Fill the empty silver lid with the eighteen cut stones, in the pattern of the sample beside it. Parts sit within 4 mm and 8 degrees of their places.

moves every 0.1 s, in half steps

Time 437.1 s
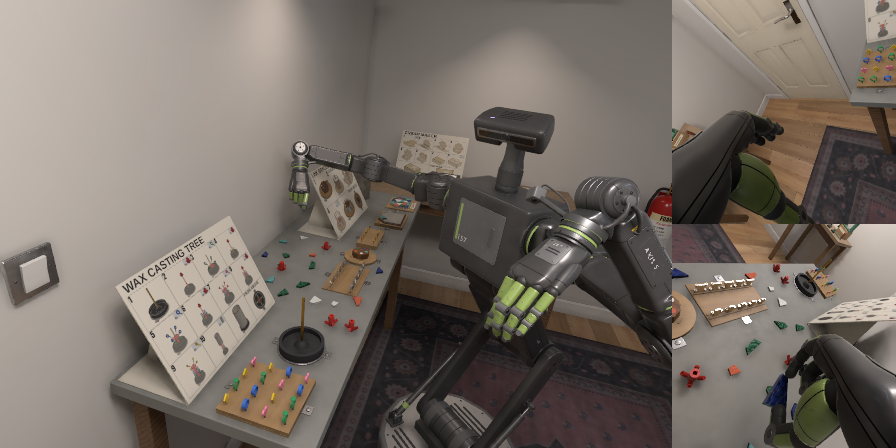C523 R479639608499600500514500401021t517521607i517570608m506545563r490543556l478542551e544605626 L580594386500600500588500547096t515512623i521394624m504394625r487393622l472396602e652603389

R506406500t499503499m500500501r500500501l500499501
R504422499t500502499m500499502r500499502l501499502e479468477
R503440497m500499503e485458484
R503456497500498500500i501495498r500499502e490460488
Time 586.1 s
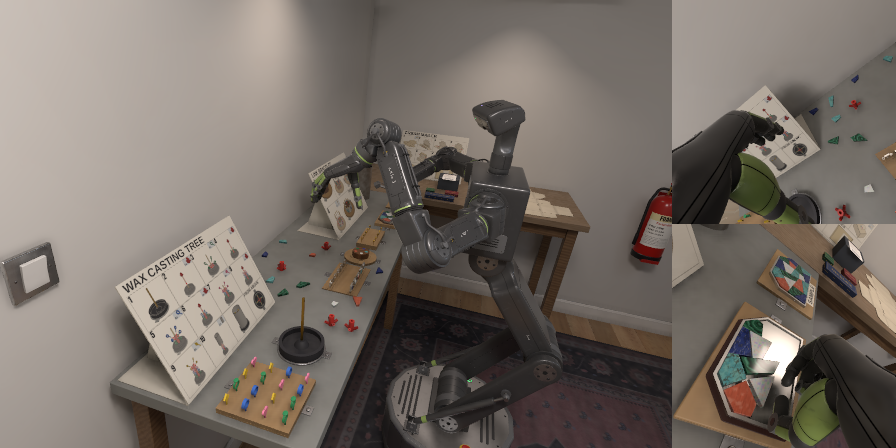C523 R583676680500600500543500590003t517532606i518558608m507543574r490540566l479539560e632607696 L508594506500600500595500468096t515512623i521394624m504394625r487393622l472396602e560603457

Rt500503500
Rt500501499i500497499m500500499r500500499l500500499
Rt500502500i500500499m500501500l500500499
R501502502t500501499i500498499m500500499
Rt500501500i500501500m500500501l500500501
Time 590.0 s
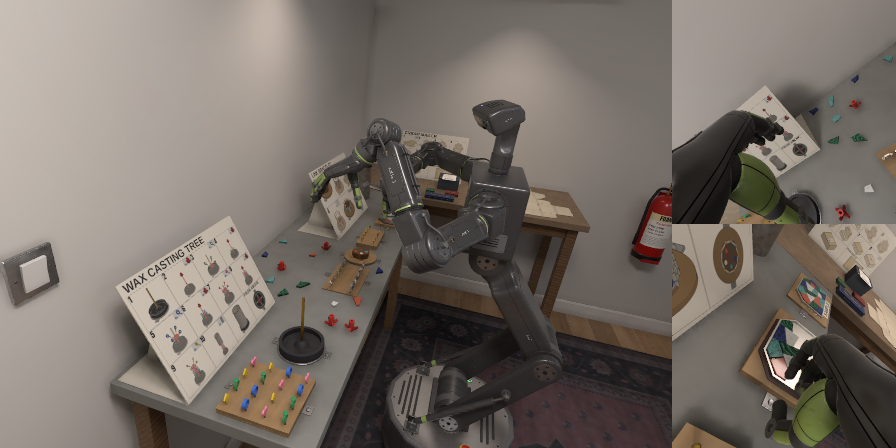C523 R565671665501600504525496597014t518526606i518568608m507543575r490540566l479539560e610599687 L508594506500600500595500468096t515512623i521394624m504394625r487393622l472396602e560603457

R418500419499456502500e424484447
R418500419499456502500
R419500421498456501500
R419502421498456501500
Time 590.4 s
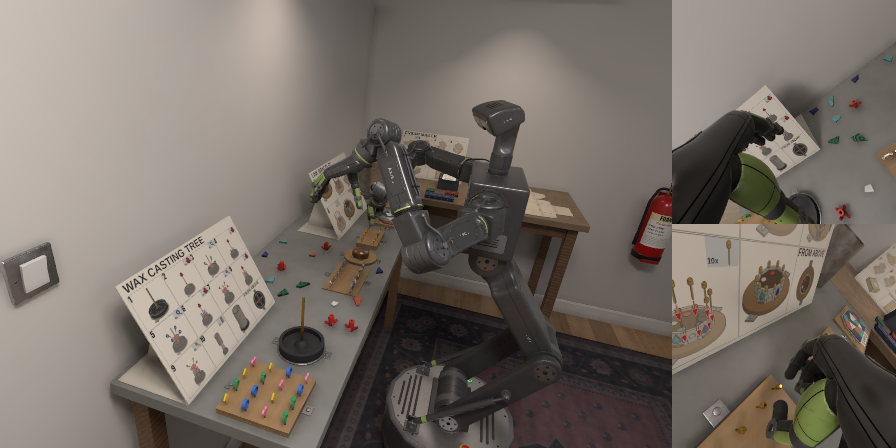C523 R547670647500600503491497600014t517526606i518568608m507543575r490540566l479539560e594598675 L508594506500600500595500468096t515512623i521394624m504394625r487393622l472396602e560603457

R419502421498456501500
R419500421498456501500e455494444
R417500422499456502500e459494443
R417500422499456502500e463504444
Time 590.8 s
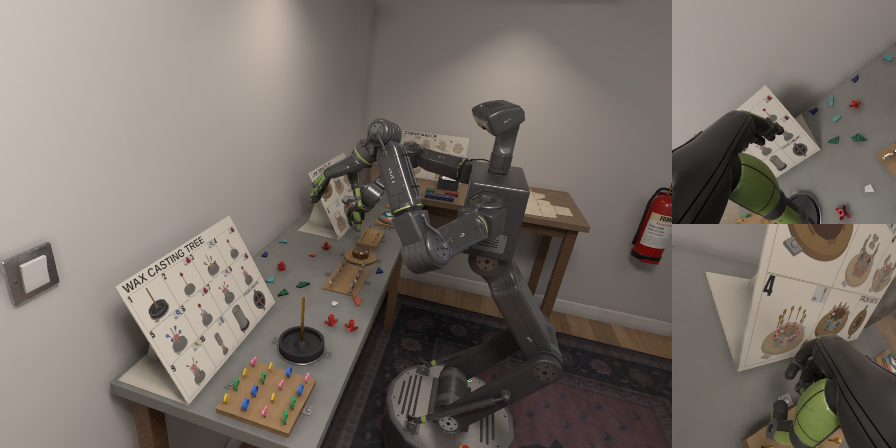C523 R528670629500600502459498591014t517526606i518568608m507543575r490540566l479539560e583598662 L508594506500600500595500468096t515512623i521394624m504394625r487393622l472396602e560603457

R419502421498456501500
R419502421498456501500
R418500424496456501500
R418506424496456501500e472508433
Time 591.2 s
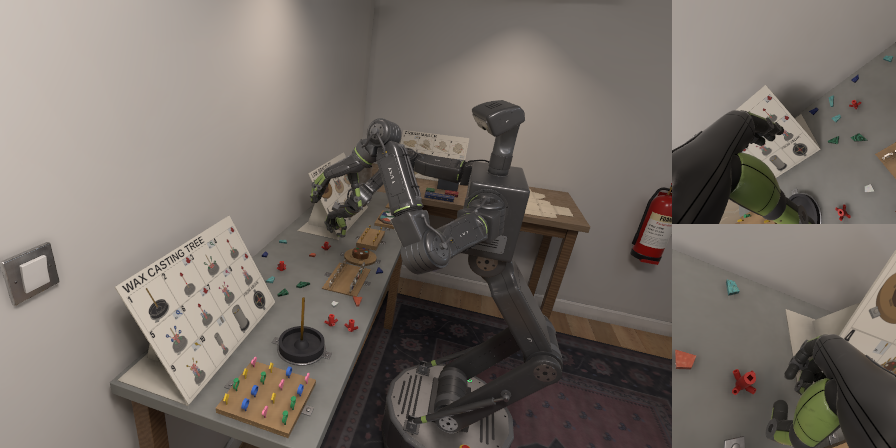C523 R509671611500600501431500572014t517526606i518568608m507543575r490540566l479539560e576601648 L508594506500600500595500468096t515512623i521394624m504394625r487393622l472396602e560603457

R421514427499456502500
R434526438499462502500
R451540454498468501500e488552451
R472542477498476501500e497556476
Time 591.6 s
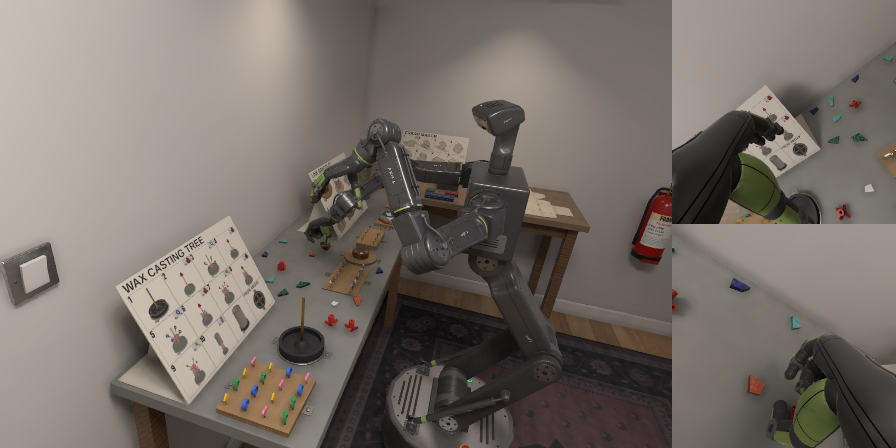C523 R494676596501600500413501549014t517526606i518568608m507543575r490540566l479539560e572608635 L508594506500600500595500468096t515512623i521394624m504394625r487393622l472396602e560603457

R490540495499486502500e502546493
R499524502e502524499
hold
hold
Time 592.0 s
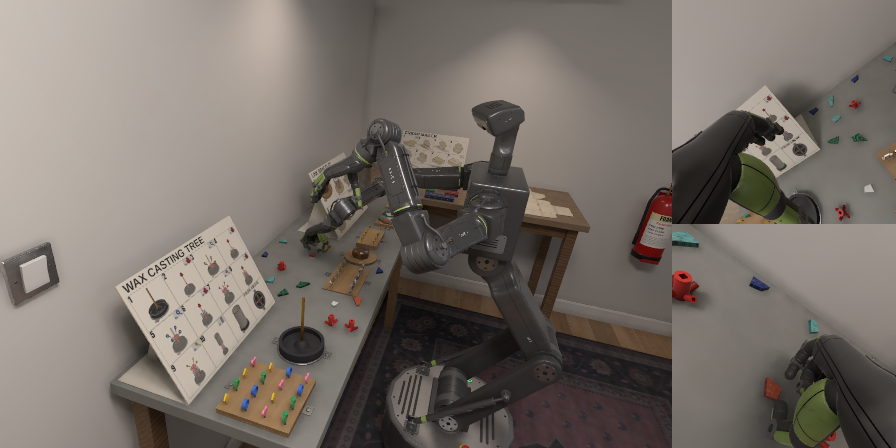C523 R493681595500600500410500543014t517526606i518568608m507543575r490540566l479539560e572615634 L508594506500600500595500468096t515512623i521394624m504394625r487393622l472396602e560603457

R502500501500500500500
hold
hold
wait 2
R503500503
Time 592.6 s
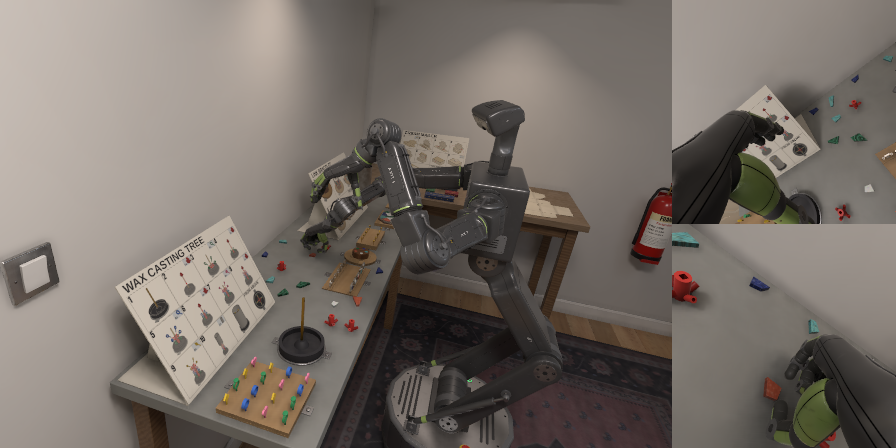C523 R493681595500600500410501543014t517526606i518568608m507543575r490540566l479539560e572615634 L508594506500600500595500468096t515512623i521394624m504394625r487393622l472396602e560603457

hold
hold
hold
R500502500
R499506498500498500500
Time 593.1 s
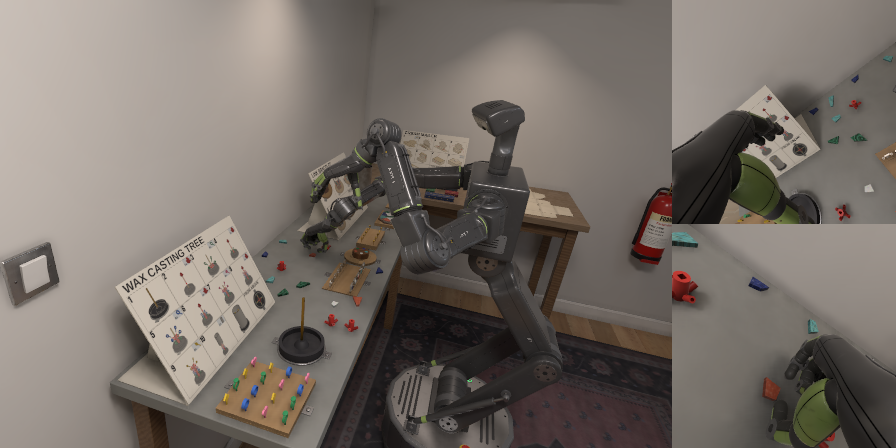C523 R492681595500600500410500543014t517526606i518568608m507543575r490540566l479539560e572615634 L508594506500600500595500468096t515512623i521394624m504394625r487393622l472396602e560603457

R500510494e502512491
R501510496e502514491
R502512499e503510495
R502512501e501508496
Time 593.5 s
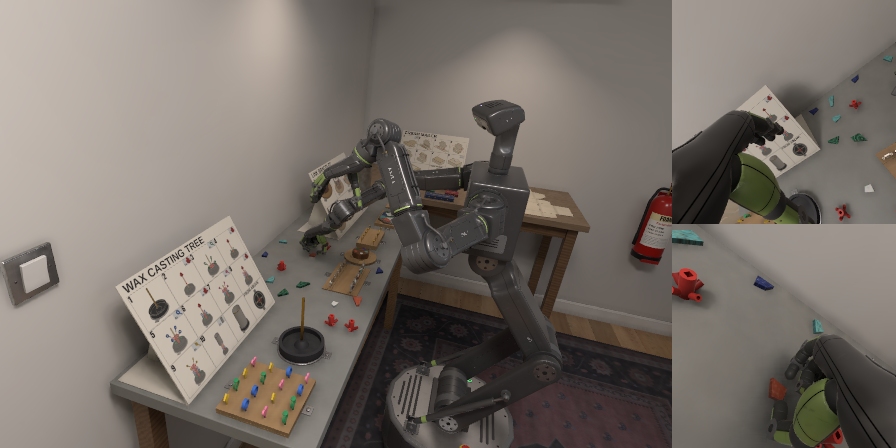C523 R492683594501600500409501542014t517526606i518568608m507543575r490540566l479539560e573618633 L508594506500600500595500468096t515512623i521394624m504394625r487393622l472396602e560603457

R502512501e503512497
R502512501e503510497
R502512501e503510497
R502510501e503512497
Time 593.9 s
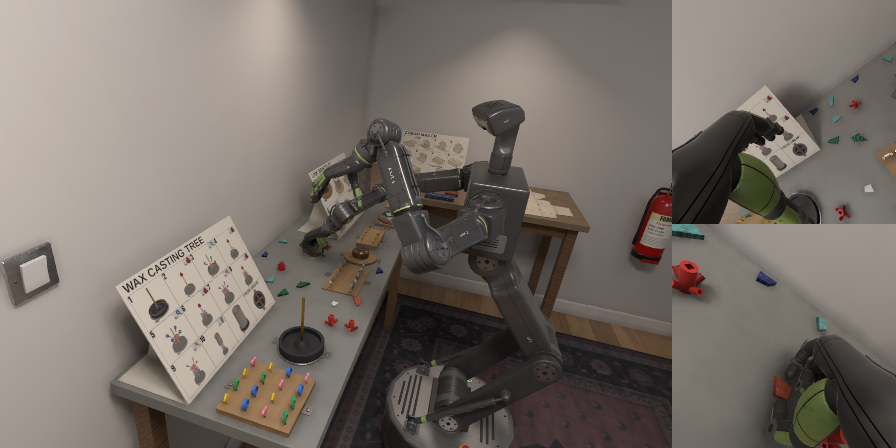C523 R492685594500600500409501542014t517526606i518568608m507543575r490540566l479539560e573621632 L508594506500600500595500468096t515512623i521394624m504394625r487393622l472396602e560603457

R502510501e503512495
R502500501e499494498
Ri499500501e498488499
hold
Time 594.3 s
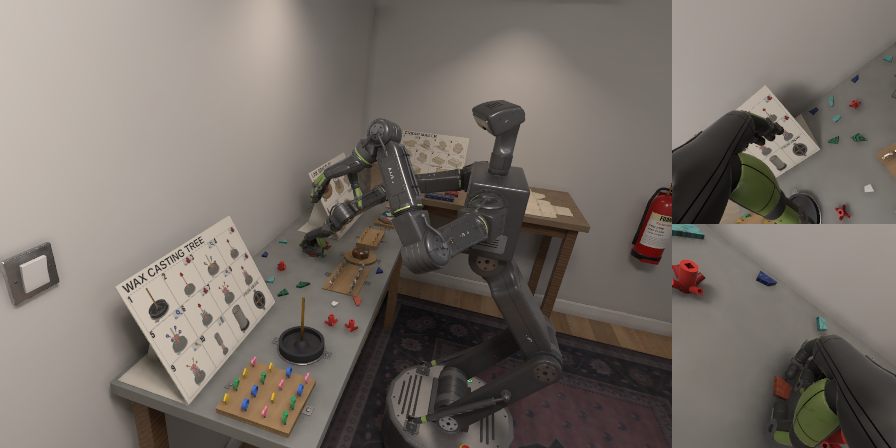C523 R492685594500600500409501542014t517526606i517568607m507543575r490540566l479539560e573621632 L508594506500600500595500468096t515512623i521394624m504394625r487393622l472396602e560603457

hold
hold
hold
R504498501501500502500
R504494501t501505500i501495500
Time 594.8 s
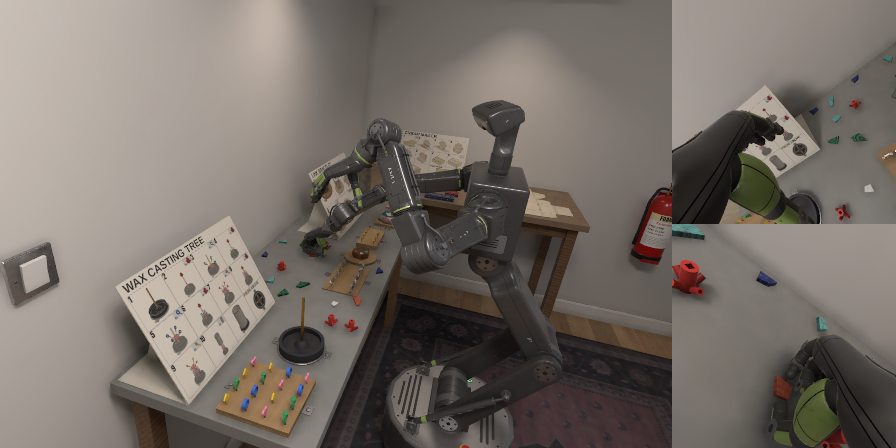C523 R492685594500600500409500542014t517526606i517568608m507543575r490540566l479539560e573621633 L508594506500600500595500468096t515512623i521394624m504394625r487393622l472396602e560603457

R502494501e499502498
Ri501495500
Rt500502500i500495500
Ri500495500
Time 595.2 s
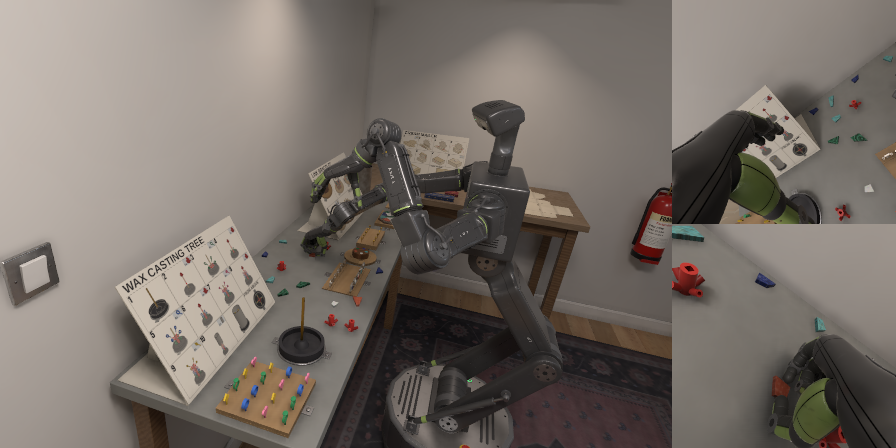C523 R492684594500600500410500543006t518531606i518562608m507543575r490540566l479539560e573622633 L508594506500600500595500468096t515512623i521394624m504394625r487393622l472396602e560603457

Ri500499500
Rt500500499i500498499m500500499l500500499
Ri500498498m500500497r500500497l500500497
Rt501503499i501496499l501500497
Rt500503499m500500497r500500497
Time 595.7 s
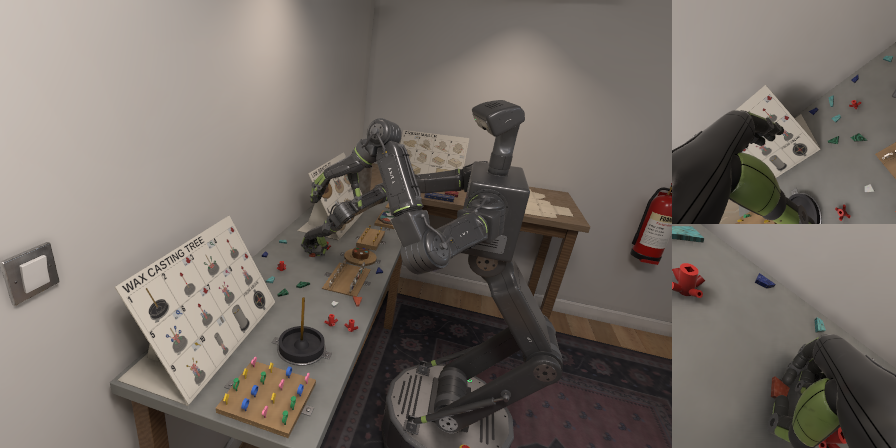C523 R492684594500600500409500542005t518531606i518560607m507543572r490540563l479539557e573622633 L508594506500600500595500468096t515512623i521394624m504394625r487393622l472396602e560603457

Rm500500497r500501497l501501498
Rt500502499m500500497
Ri500497498m500500497l500501498
R502500501t500503498i500496498
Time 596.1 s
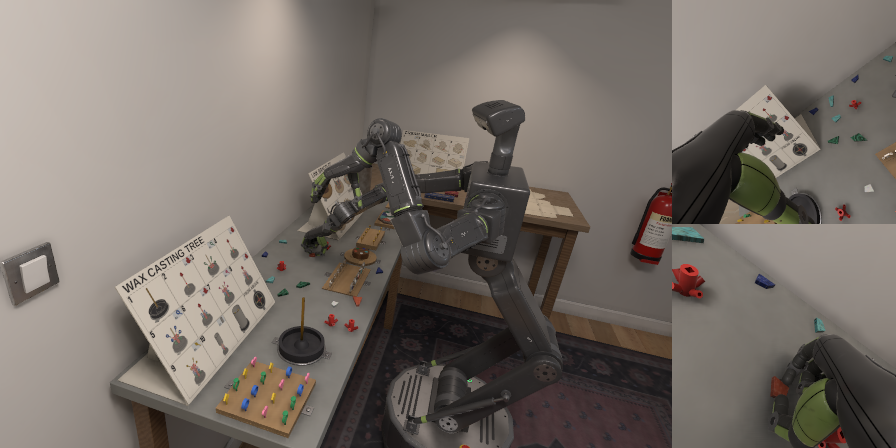C523 R492684594500600500409500542005t518532607i518560608m507543569r490541561l479540555e573622633 L508594506500600500595500468096t515512623i521394624m504394625r487393622l472396602e560603457

R502482501500502500500t500505497i501493496m500501498r500501498l500500498
R507462504500506500500t500506497m500501498
R523442516500514500500t501507497i502491496m500501498r500501498l500501498
R544434529500524500500m500500497r499501498
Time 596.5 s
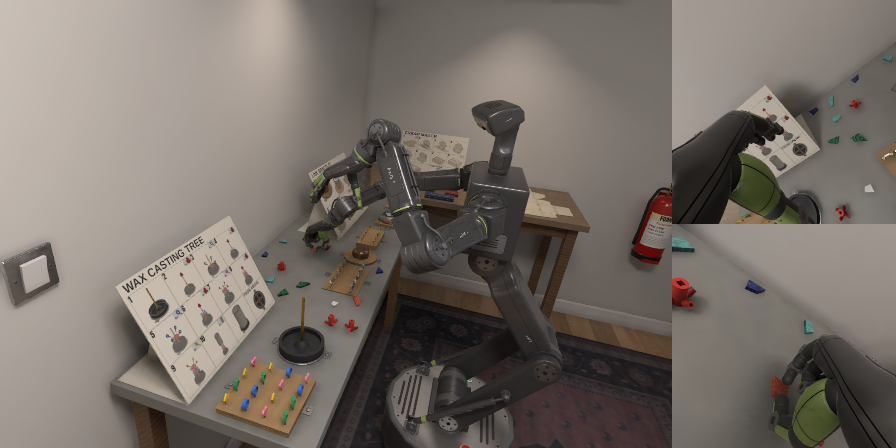C523 R494676596500600500412500547005t518532607i518560608m507544566r490542559l479541553e573618636 L508594506500600500595500468096t515512623i521394624m504394625r487393622l472396602e560603457

R568446549500532500500t501508496i502490495l500501498e511464559
R592466565500536500500
R603486574499536498500t500506497i501492496m500501499r500501498
R603498574499536498500
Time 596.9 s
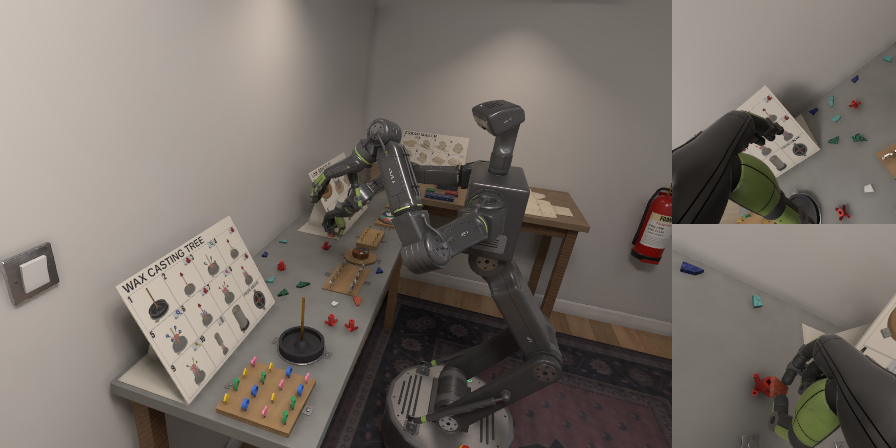C523 R512668608499600500427499568005t518532607i518560609m507545564r490543557l478542551e578614652 L508594506500600500595500468096t515512623i521394624m504394625r487393622l472396602e560603457

R601502575499538498500t500505497i501493496
R599502578501538498500e542498567
R599504582501538498500i501494497e542464567
R595502585499536498500t500504498e543436563
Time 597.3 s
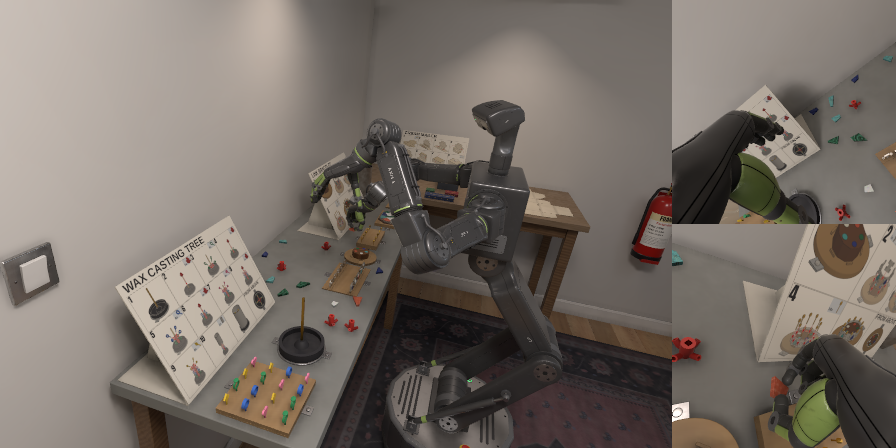C523 R533668625499600500449499586005t518532607i518560609m507545563r490543556l478542551e588613668 L508594506500600500595500468096t515512623i521394624m504394625r487393622l472396602e560603457

R590502589499536498500e549428561
R585504594499538498500e556450559
R581504600499538498500e569468557
R577504603499538496500e574470556
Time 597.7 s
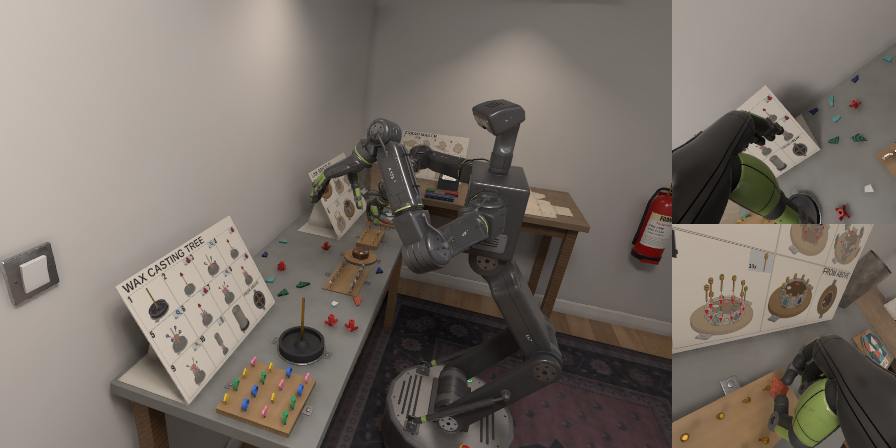C523 R551668645499600500474499597005t518532607i518560609m507545563r490543556l478542551e601602682 L508594506500600500595500468096t515512623i521394624m504394625r487393622l472396602e560603457

R572502606499538498500r500500501e581480551
R566502608500538500500e589488549
R563504611501536498500e586496540
R557500612501536498500e584496532
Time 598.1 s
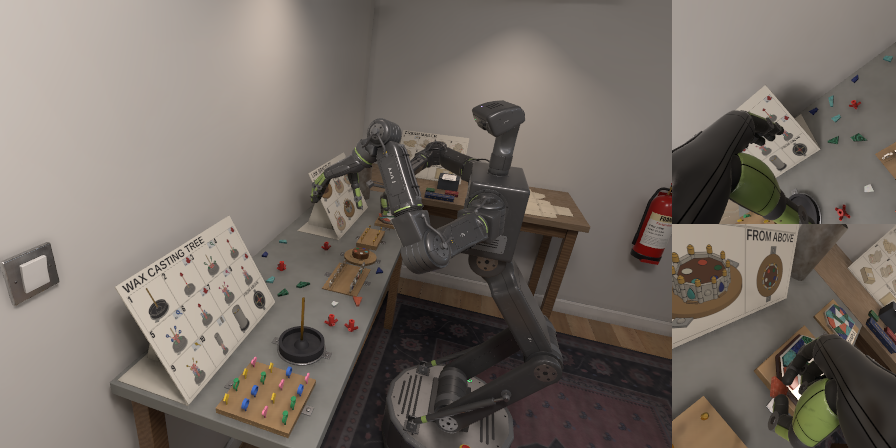C523 R566667669500600500502500600005t518532607i518560609m507545563r490543557l478542551e620600692 L508594506500600500595500468096t515512623i521394624m504394625r487393622l472396602e560604457

R557504612500538500500e587500527
R556508609500536500500e581506520
R549512598500532500500e562504511
R541520584500528500500
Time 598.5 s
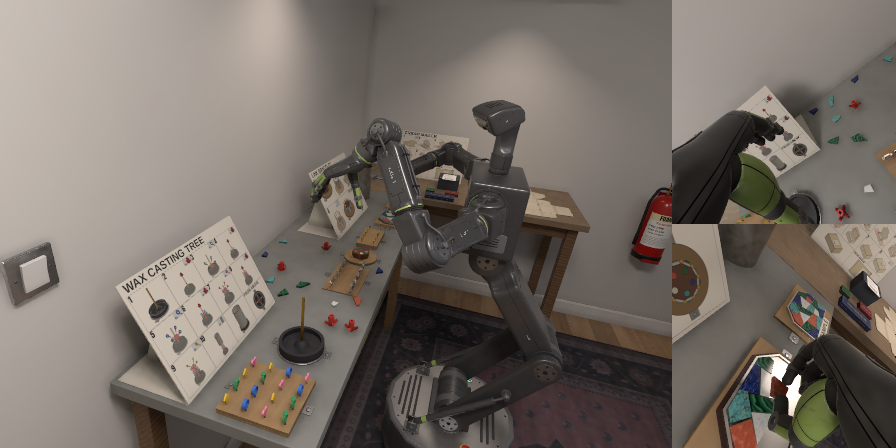C523 R578669693500600500529500596005t518532607i518560609m507545563r490543557l478542551e638601697 L508594506500600500595500468096t515512623i521394624m504394625r487393622l472396602e560603457

R526528555502520499500
R514532527502512499500
R507520509502506499500
Rm500499501r500499500l500500501
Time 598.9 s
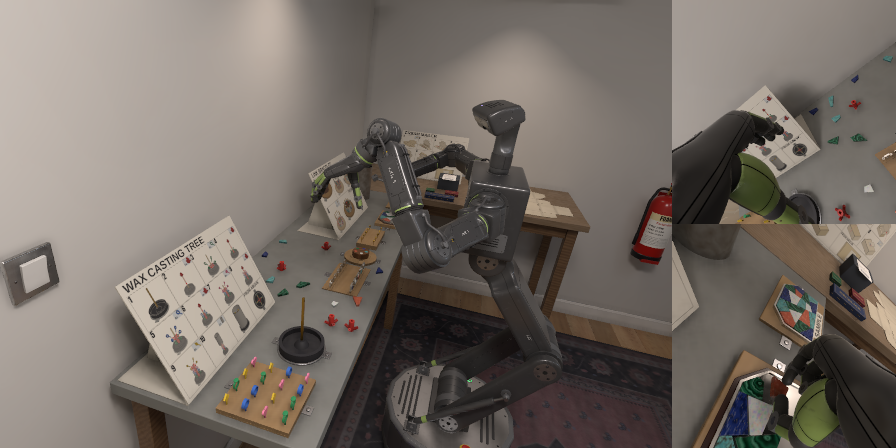C523 R581674701500600500539500592005t518532607i518560609m507545563r490543557l478542551e641603697 L508594506500600500595500468096t515512623i521394624m504394625r487393622l472396602e560603457

hold
R502502499
hold
hold
R499502498
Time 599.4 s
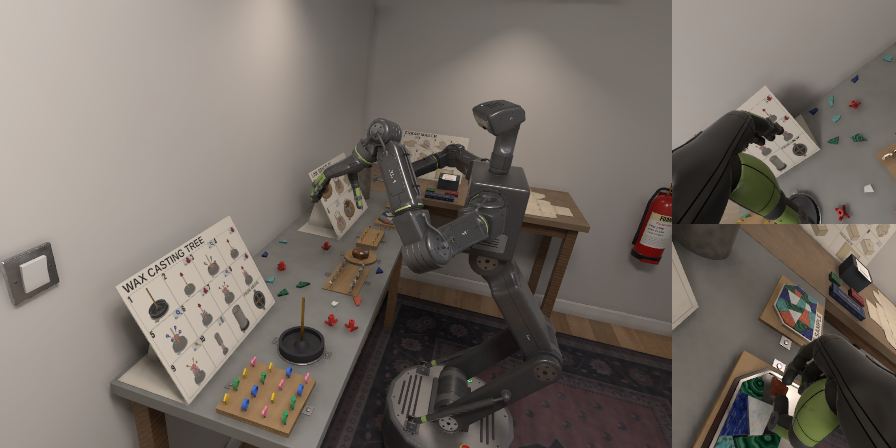C523 R581674701500600501539499592005t518532607i518560609m507544564r490542557l478542552e641603697 L508594506500600500595500468096t515512623i521394624m504394625r487393622l472396602e560603457

hold
hold
hold
R502504499500498500500
R502510499500492500500
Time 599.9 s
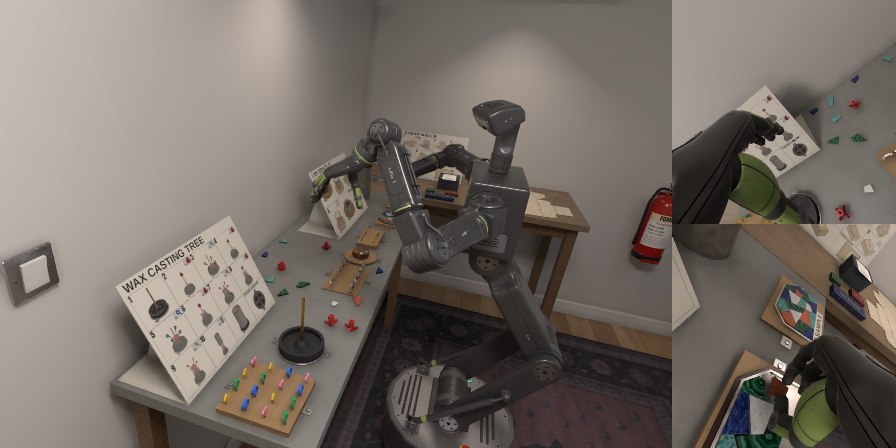C523 R581674701501600501538499592005t518532607i518560609m507544564r490542557l478542552e640603697 L508594506500600500595500468096t515512623i521394624m504394625r487393622l472396602e560603457

R504512499500490500500
R504510499
R502510499499498502500
R500510500
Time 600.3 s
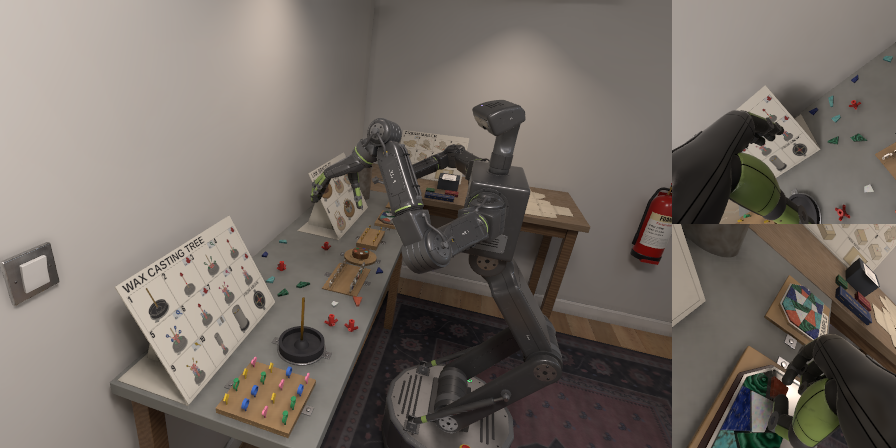C523 R581677701500600500534500594005t518532607i518560609m507544564r490542557l478542552e641604698 L508594506500600500595500468096t515512623i521394624m504394625r487393622l472396602e560603457

R500508500500500500500
R499506496
R498504494
R499502496
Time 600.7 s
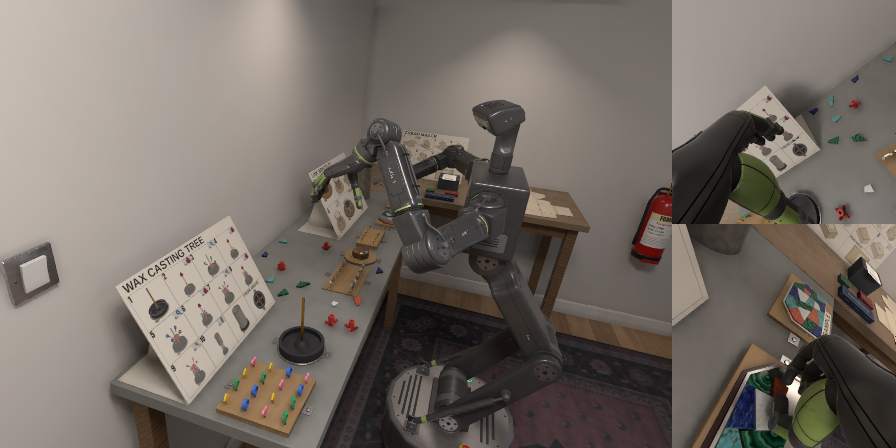C523 R581678700500600500534500594005t518532607i518560609m507544564r490542557l478542552e640604697 L508594506500600500595500468096t515512623i521394624m504394625r487393622l472396602e560603457

hold
hold
R502500499500502500500
R500500500500506500500t500503498i501496498
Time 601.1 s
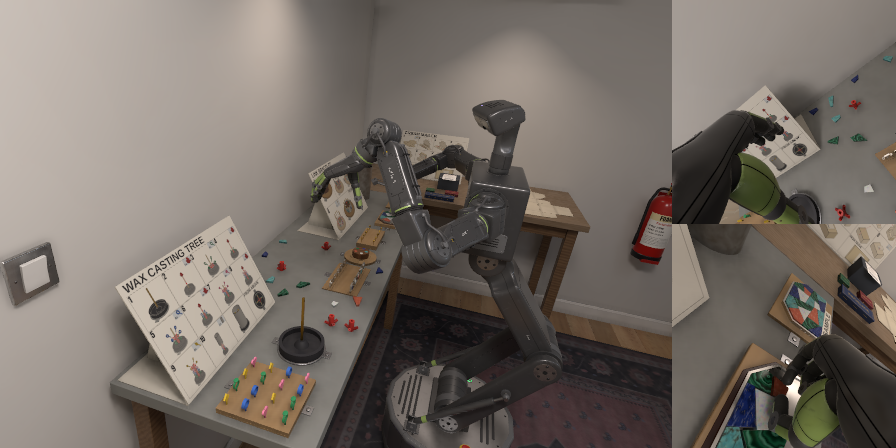C523 R581678700500600500535500594005t518532607i518560609m507544564r490542557l478542552e640604697 L508594506500600500595500468096t515512623i521394624m504394625r487393622l472396602e560603457

Rt500501499i500499499
Rt500499500i500501500
Rt500496500i500503500
Rt500495501i500504500
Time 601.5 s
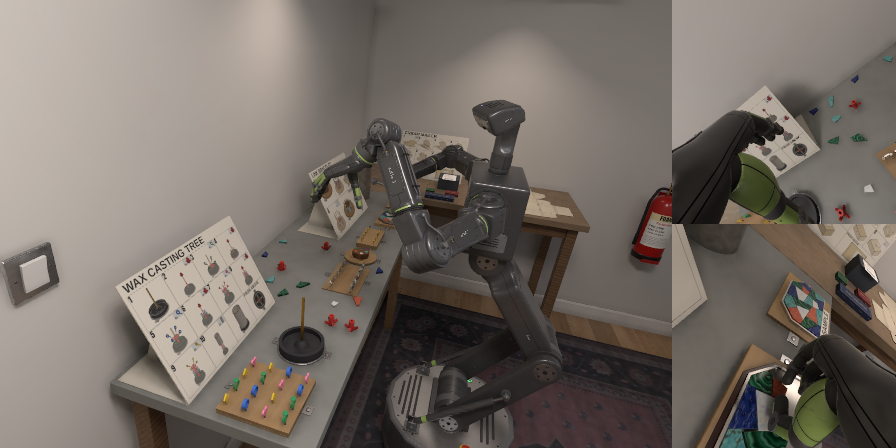C523 R580678700500600500537500593007t518531607i518561609m507544564r490542557l478542552e639604697 L508594506500600500595500468096t515512623i521394624m504394625r487393622l472396602e560603457

Rt500498500i499505500m500499504r500498502l500500501
Rm500500506r500499504l501497503
R502502501i500501499m500499507l501498504
Rm500500506r500500502l500499502
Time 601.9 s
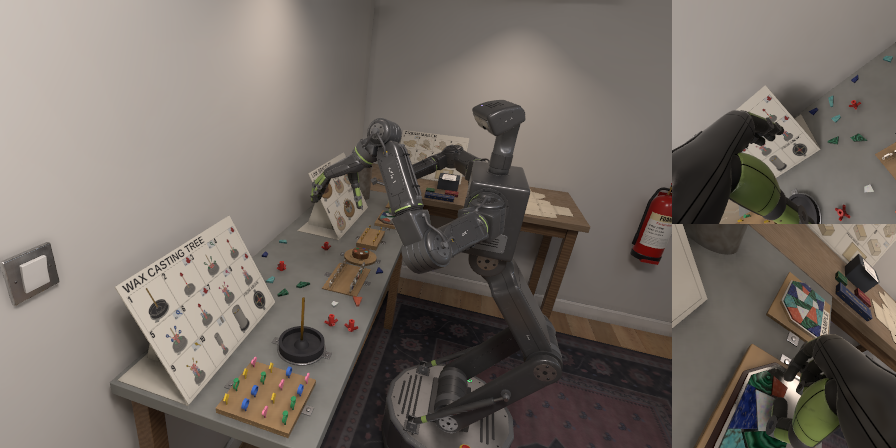C523 R581678700500600500536500593011t518528607i517565608m507544570r490541561l479539555e639604697 L508594506500600500595500468096t515512623i521394624m504394625r487393622l472396602e560603457

R502502499r500500502l500500502
Rr500500502
Rr500500502l501500502
Rr500500502
R502500499t499494500i499506500r500500502l500500502
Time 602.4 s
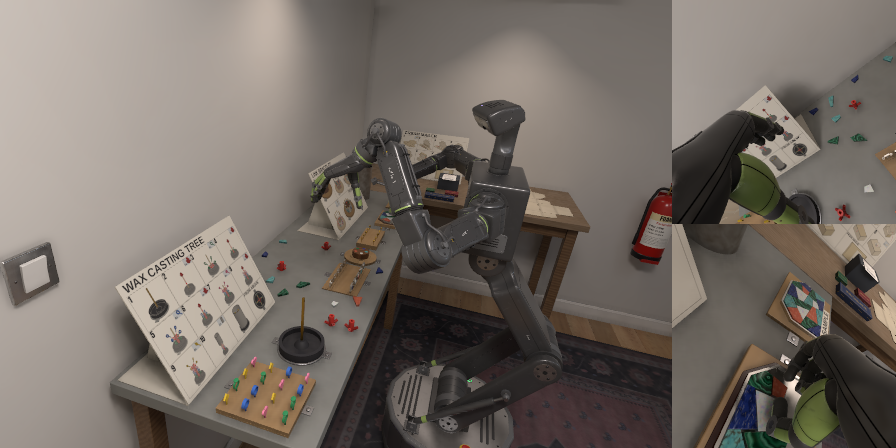C523 R581678700500600500537500593011t518528607i518565608m507544574r490541564l479539558e639604697 L508594506500600500595500468096t515512623i521394624m504394625r487393622l472396602e560603457

R502486499t497485504i497517506r500500502l500500502
R502470499500498500500t498482513i497525517
R501452498500488500500t499475516i499532514r500499501
R495440491500476500500t499473510
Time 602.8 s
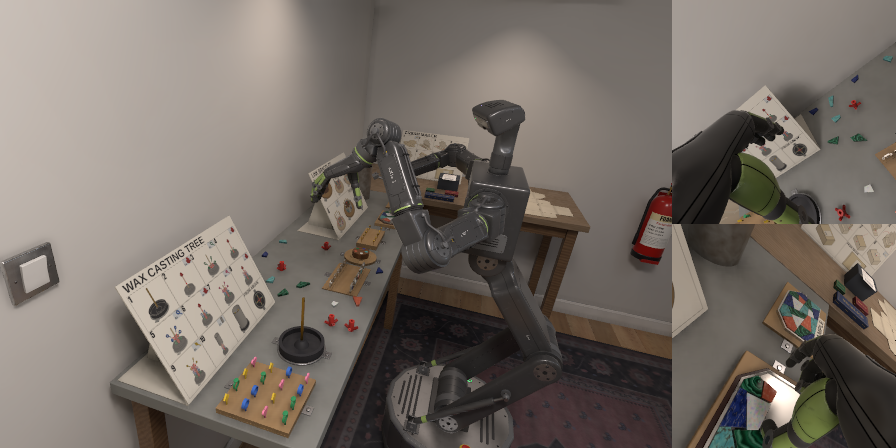C523 R580669700500600500530500595054t516503623i515600624m507544574r490540566l478539559e642603698 L508594506500600500595500468096t515512623i521394624m504394625r487393622l472396602e560603457

R478446473500466500500t501480503i501511500
R458460454500460500500t499490500e480478497
R451480445500462500500i500501500e465480495
R456496450502468499500
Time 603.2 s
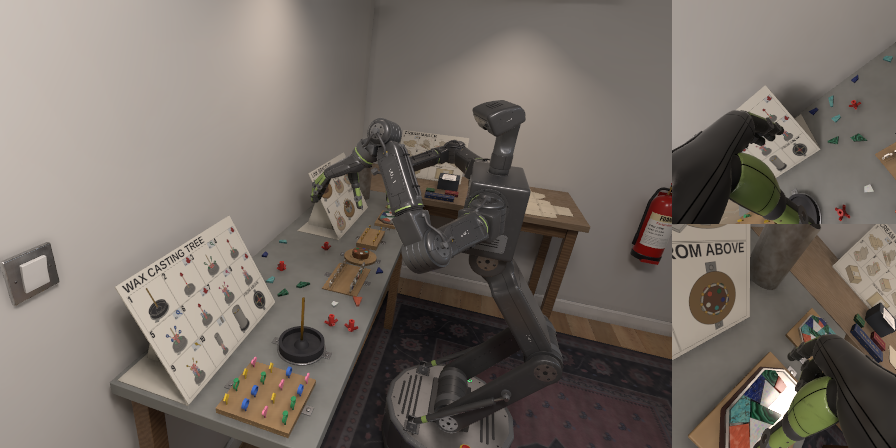C523 R571662690500600500503500600072t515488623i515606624m507544574r490540566l478539559e639599697 L508594506500600500595500468096t515512623i521394624m504394625r487393622l472396602e560604457

R467502464500478500500
R478502475499486502500
R492502486501492502500t501500500
hold
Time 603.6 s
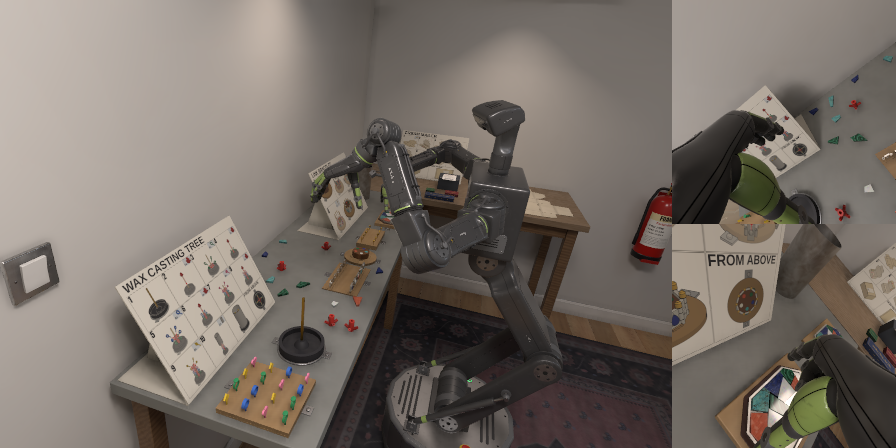C523 R567662685500600501493499600072t515488623i515606624m507544574r490540566l478539559e634599696 L508594506500600500595500468096t515512623i521394624m504394625r487393622l472396602e560604457

hold
hold
hold
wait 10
B500503503
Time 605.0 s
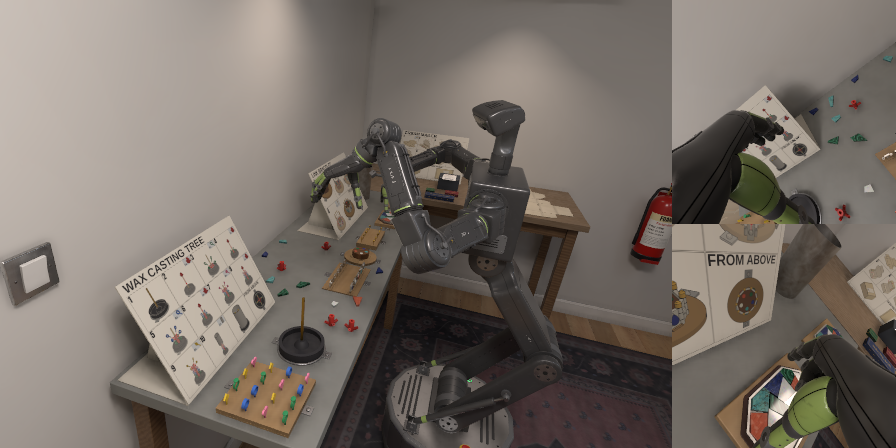C523 R567662685500600501493499600072t516488623i515606624m507544574r490540566l478539559e634599696 L508594506500600500595500468096t515512623i521394624m504394625r487393622l472396602e560604457

B501512511
B503525523
B504538533
R494496487 B504547541
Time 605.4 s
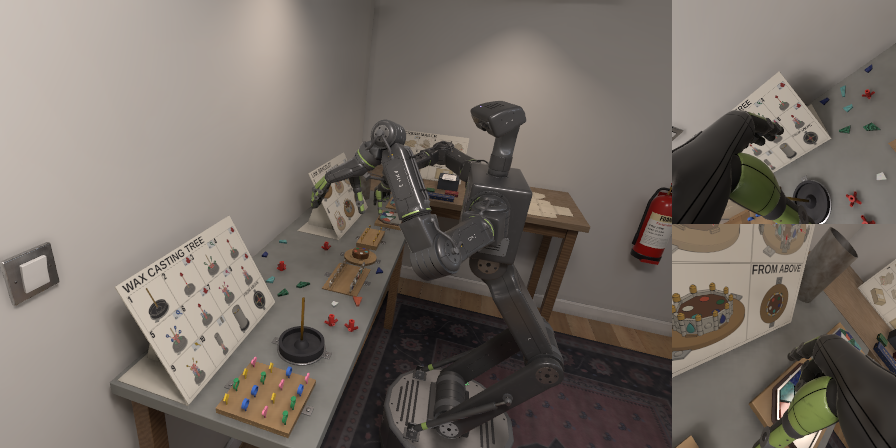C523 R556662672500600500487500599072t516488623i515606624m507544574r490540566l478539559e621599686 L509593490500600499597500474096t515512623i521394624m504394625r487393622l472396602e563604443

B504552546
R503498497500500500500 B504553548
R507502504 B504550545
B504544539
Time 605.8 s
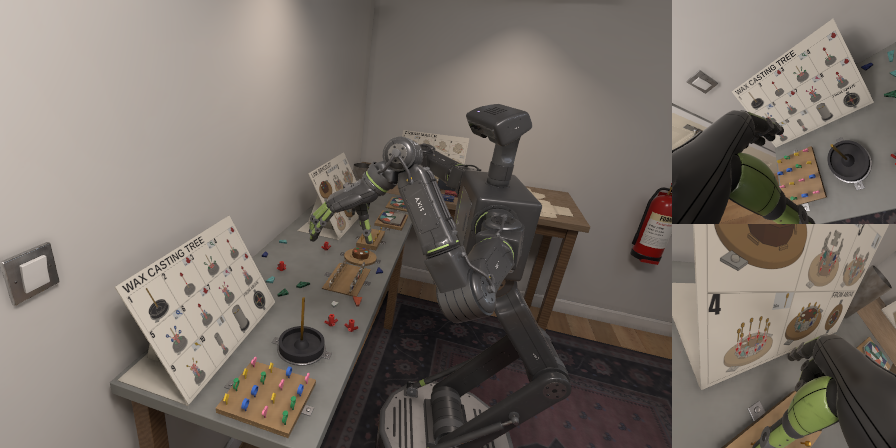C523 R532661636500600501473499596072t516488623i515606624m507544574r490540566l478539559e596599661 L511594448500600500599500488096t515512623i521394624m504394625r487393622l472396602e572604411

B503535531
B502523521
B501510509
hold
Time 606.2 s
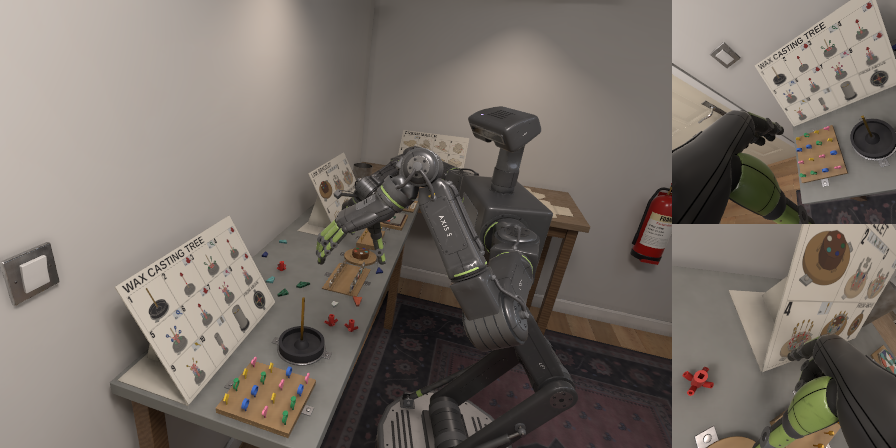C523 R523661618500600501466499594072t516488623i515606624m507544574r490540566l478539559e586599648 L515594429500600501600500495096t515512623i521394624m504394625r487393622l472396602e577603397

hold
hold
hold
hold
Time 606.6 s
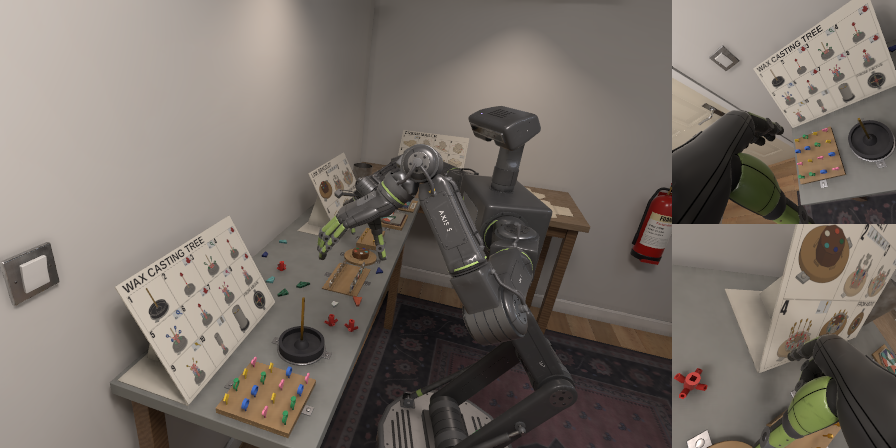C523 R524662620500600500467500594072t516488623i515606624m507544574r490540566l478539559e586599648 L516594432500600500600500495096t515512623i521394624m504394625r487393622l472396602e577604398

hold
hold
hold
hold
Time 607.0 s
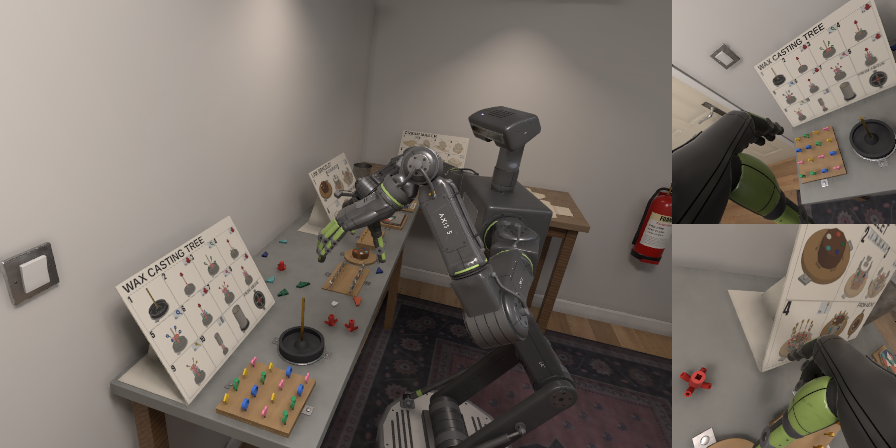C523 R524662619500600500466500594072t516488623i515606624m507544574r490540566l478539559e585599648 L515594431500600500600500495096t515512623i521394624m504394625r487393622l472396602e577604397

hold
hold
hold
hold
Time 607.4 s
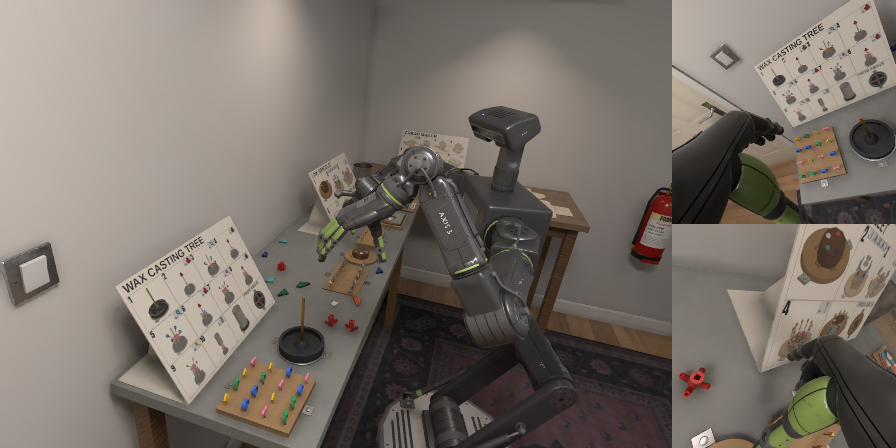C523 R524662619500600500466500594072t516488623i515606624m507544574r490540566l478539559e586599648 L515594431500600500600500495096t515512623i521394624m504394625r487393622l472396602e577604397

hold
hold
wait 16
R484502494500494500500
R466502483500486500500
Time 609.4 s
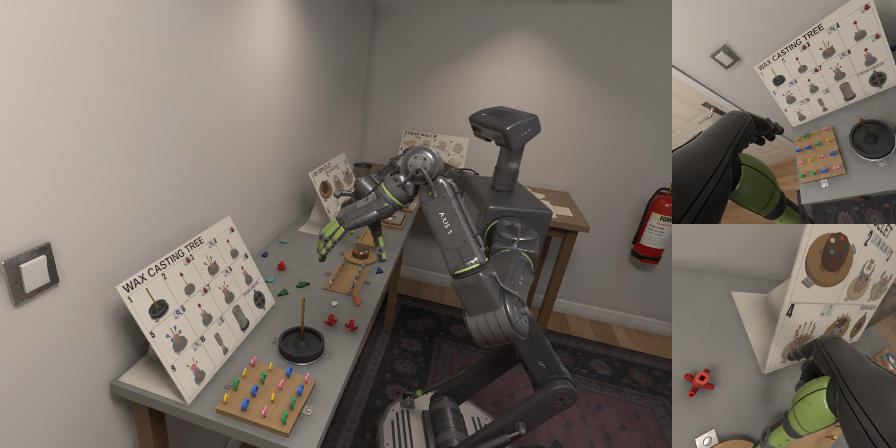C523 R522661618500600500463500593072t516488623i515606624m507544574r490540566l478539559e585599648 L516594431500600500600500495096t515512623i521394624m504394625r487393622l472396602e577604397

R444504472500476500500
R427504465500468500500
R413502457500462500500
R402502449500458500500e445488460
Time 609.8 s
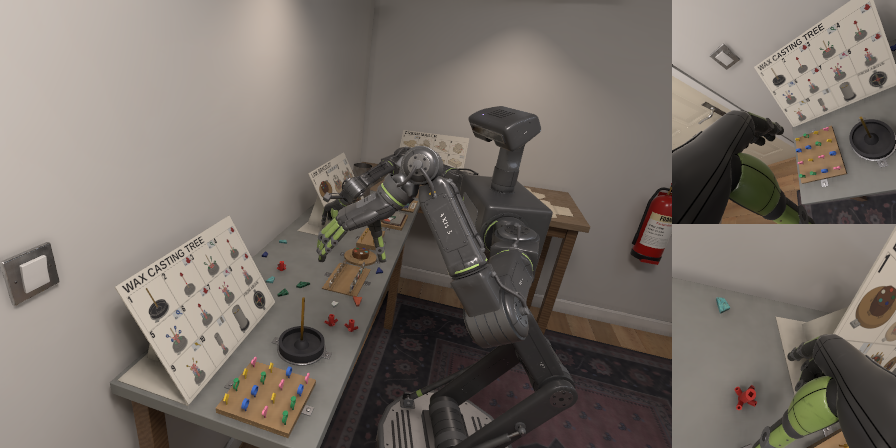C523 R505662609500600500441500581072t516488623i515606624m507544574r490540566l478539559e575598642 L515594431500600500600500495096t515512623i521394624m504394625r487393622l472396602e577604397

R397502446501454502500e443488454
R396500449501454502500e447494453
R398502448501454502500e448502450
R398504448499454502500e449502446
